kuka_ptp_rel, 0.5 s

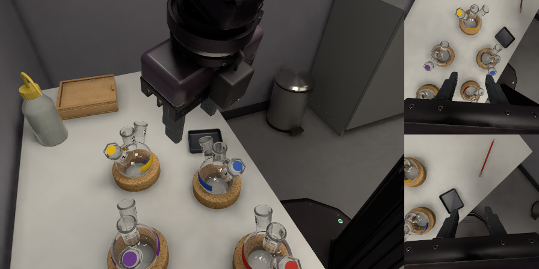R joints 16 7 -55 102 1 -99 46, 420 35 240, 30 -7 -95, 10 -99 11, 46. L joints 9 111 -35 131 -40 2 104, 348 347 319, 22 -19 -96, -35 -93 10, 50. Torso joints 946. Camera 237 575 542, 28 -65 -70, -92 -40 1

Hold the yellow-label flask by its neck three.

R: PTP_REL {A1 5.58, A2 2.75, A3 -10.16, A4 0.68, A5 0.62, A6 1.26, A7 7.11}
L: PTP_REL {A1 0.14, A2 -33.15, A3 15.95, A4 -7.93, A5 -35.44, A6 -18.58, A7 -6.65}
